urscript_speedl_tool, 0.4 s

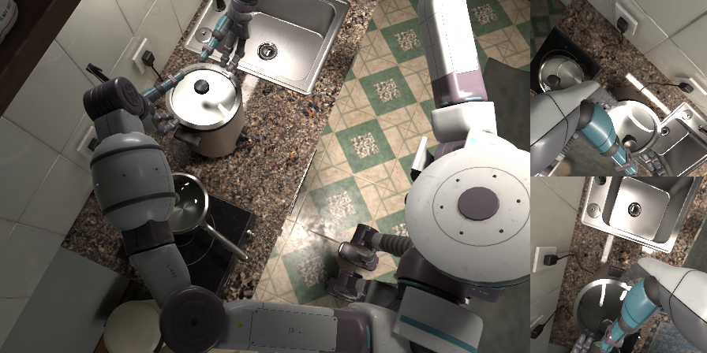R -133 913 597, -55 50 -67, 31 87 39, 119, tips 21 -14 152, 30 130 154, 6 132 154. L -235 897 472, 53 50 68, 31 -86 39, 119, tips 22 14 152, 30 -129 154, 6 -132 154. Camera 2133, 0 96 28, 100 0 0

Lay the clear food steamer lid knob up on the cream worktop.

speedl(in_tool([0.001, -0.028, -0.005, 0.00, 0.00, 0.00]), a=5) # right
rq_move(1) # right
set_thumb([0.000, 0.000, 0.000]) # right
set_index([0.000, 0.000, 0.000]) # right
set_middle([-0.002, -0.007, 0.000]) # right
speedl(in_tool([0.000, 0.001, 0.001, 0.00, 0.00, 0.00]), a=5) # left
rq_move(0) # left
set_thumb([0.000, 0.000, 0.000]) # left
set_index([0.000, 0.000, 0.000]) # left
set_middle([-0.002, 0.003, 0.000]) # left
